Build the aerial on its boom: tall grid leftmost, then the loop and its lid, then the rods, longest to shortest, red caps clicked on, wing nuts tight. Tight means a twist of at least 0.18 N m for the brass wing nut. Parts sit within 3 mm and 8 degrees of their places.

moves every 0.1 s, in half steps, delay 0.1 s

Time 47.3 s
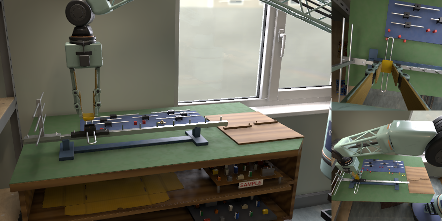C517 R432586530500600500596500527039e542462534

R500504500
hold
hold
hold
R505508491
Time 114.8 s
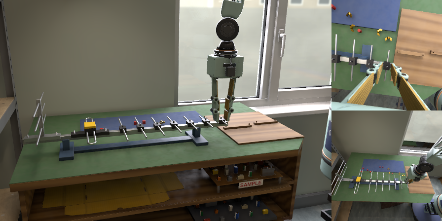C517 R559600560500600500596500527033e590402555

R467452515500496500500
R440466528500492500500
R415488539500486500500
R396506548499484498500
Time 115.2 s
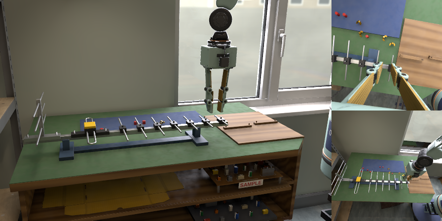C517 R550592565499600500595501531033e595398556

R395512548500484500500
R395518548501482502500
R400522546502480504500
R414530542502486504500
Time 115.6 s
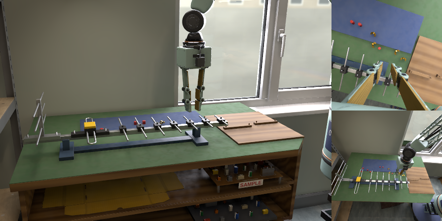C517 R531594573502600499591499541033e586406562

R431540532502492504500
R455548521503496505500
R473548513503496505500
R487536506
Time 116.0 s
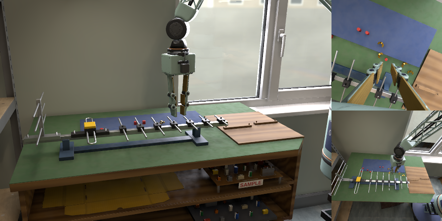C517 R516603581502600499588499548033e575417567

R494524501
R502512499
R500506500
R500502500
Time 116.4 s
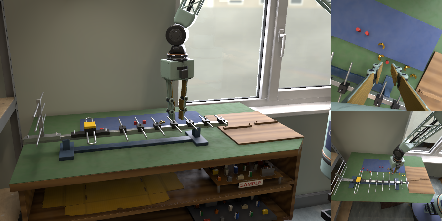C517 R514607581500600500587500549033e572421568

hold
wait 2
R500512500500500500492
R500526500
R500540500
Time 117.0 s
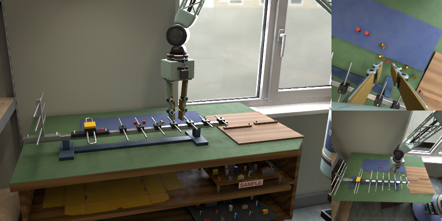C517 R514608581500600500587500549033e572421568

R500544500
R502536499
R500522500
R500508500
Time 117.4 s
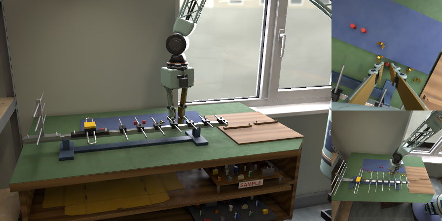C517 R514616581500600500587500549025e567427569

hold
hold
hold
R500500500500500500475
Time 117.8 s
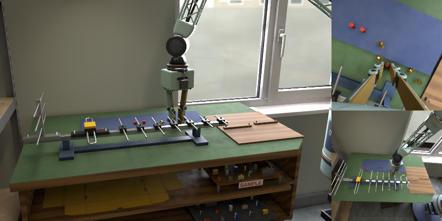C517 R514617581500600500587500549025e566428569

hold
hold
hold
hold
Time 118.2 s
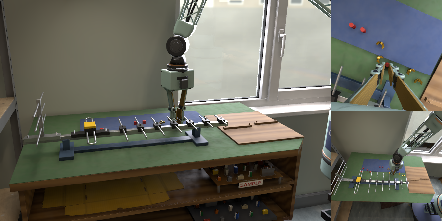C517 R514617581500600500587500549014e566428569

hold
R500498500
R500488500
R502474499
R505448497
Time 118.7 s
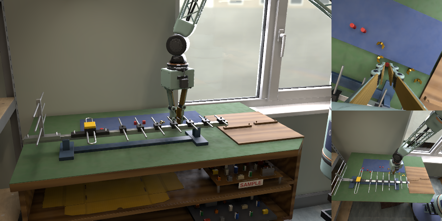C517 R514616581500600500587500549014e567427569

R509428496
R516420492
R522430490
R525448488
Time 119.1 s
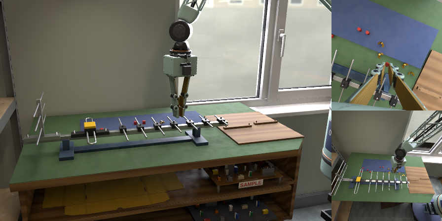C517 R517601580499600500587501549014e575417567

R532464488
R550478479
R570482470
R593482462499498498500
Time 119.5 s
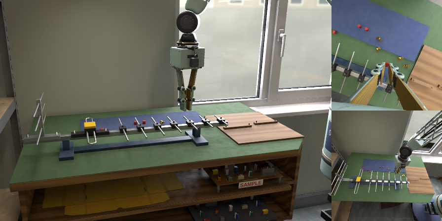C517 R526594576499600500587501549014e583409564

R603482457
R602484458498498496500
R590486461
R572490469
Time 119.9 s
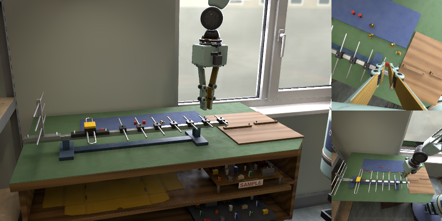C517 R546590568498600501586502550014e594399559

R555492477
R537494485
R523498492498498496500
R511500495
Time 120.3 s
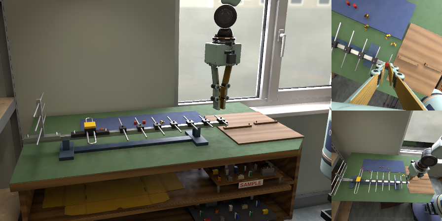C517 R556589563499600500586501550014e600394556

R504504498
R500504500
R498504501
hold
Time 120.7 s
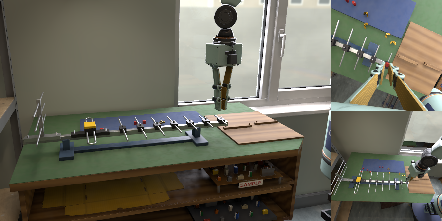C517 R558589563500600500586500551014e599395556

R500502500
hold
hold
R506506493
R510514484
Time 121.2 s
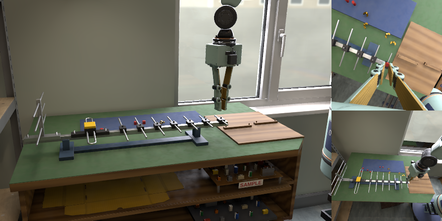C517 R558590563500600500586500551014e599395556

R510522482
R507526486
R504530494
R502530499
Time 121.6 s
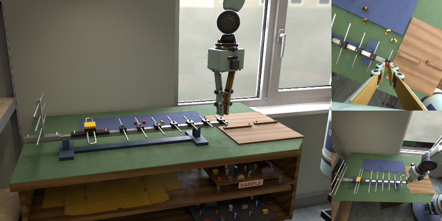C517 R560595559500600500586500551014e596397554

R502524499
R500516500
R502514499
R500514500499500498500
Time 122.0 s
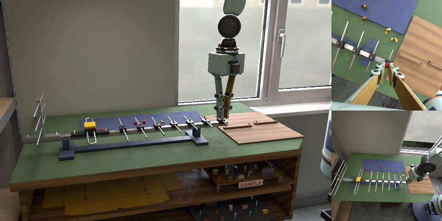C517 R560598559499600500586500551014e592400554

hold
hold
R502508499
R502502499
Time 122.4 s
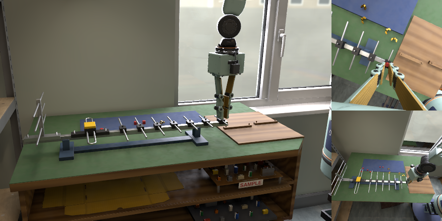C517 R560598559500600501586500551014e592400554

R500498500
R500496500
R502494499
hold
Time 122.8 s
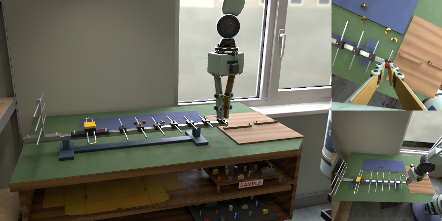C517 R560598559500600500586500551014e592400554

hold
R500494500502500499518
R500494500500500500500
hold
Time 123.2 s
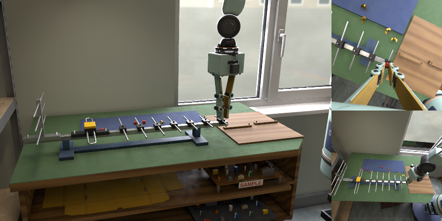C517 R560598559500600501586500551015e592400554

hold
hold
hold
R500494500
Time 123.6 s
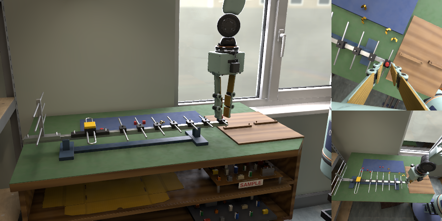C517 R560597559500600500586500551032e593399554

R500482500
R487468506500496500500
R465460516500492500500
R437472527499484498500
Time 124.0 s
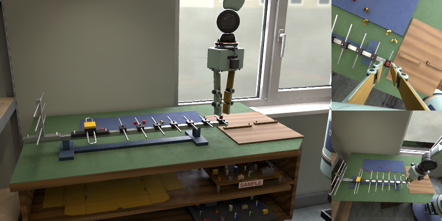C517 R558592560500600500585500553032e596397554

R410494539499476498500
R389514546500472500500
R384520549501470502500
R385522551501470502500
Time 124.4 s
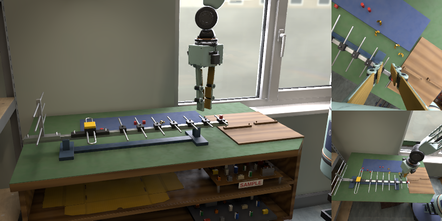C517 R542591567501600499577500564032e592400558

R383524552502468504500
R383526552502468504500
R383526552503470505500
R380530551503470505500
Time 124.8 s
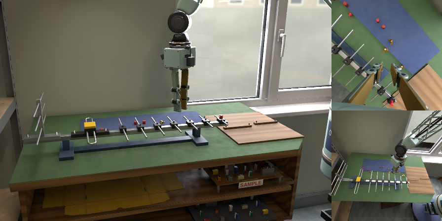C517 R515595579502600499558499582032e580412565

R384530549503470505500
R389528546503472505500
R399526544501474506500
R416522537501478506500
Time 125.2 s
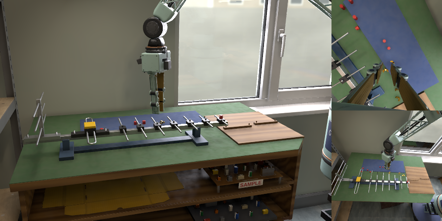C517 R494600588503600499542499591032e567427570

R432520529503482507500
R450514521503488507500
R469510514503492505500
R482506508
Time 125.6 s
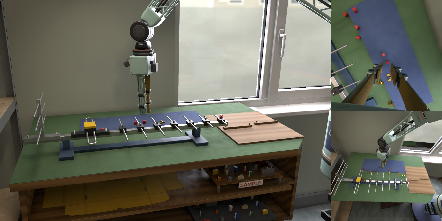C517 R478604595502600500528500596032e560438574

R492506502
R497504499
hold
hold
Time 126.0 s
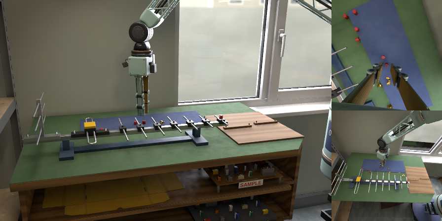C517 R477605596500600500527500596032e559439574

hold
R502512499
R504526498
R506540499
